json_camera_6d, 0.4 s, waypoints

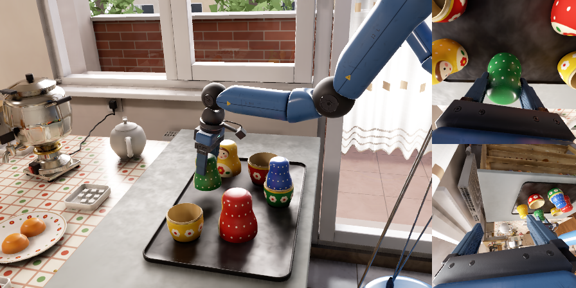R 456 -284 1378, -57 75 34, 1 42 -91, 94. L -27 63 1210, -11 86 49, -44 40 -80, 63. Base. Camera 676, -5 -91 -42
{"right": {"position": [0.456, -0.284, 1.378], "rotation": [0.822, 0.515, 0.245, 0.007, 0.421, -0.907], "gripper": 0.094}, "left": {"position": [-0.027, 0.063, 1.210], "rotation": [0.890, 0.305, -0.338, -0.442, 0.402, -0.802], "gripper": 0.063}, "base": [0.000, 0.000, 0.000]}

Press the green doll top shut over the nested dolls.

{"right": {"position": [0.457, -0.284, 1.378], "rotation": [0.821, 0.515, 0.246, 0.007, 0.422, -0.907], "gripper": 0.094}, "left": {"position": [0.075, -0.015, 1.141], "rotation": [0.804, 0.368, -0.466, -0.587, 0.374, -0.718], "gripper": 0.053}, "base": [0.000, 0.000, 0.000]}
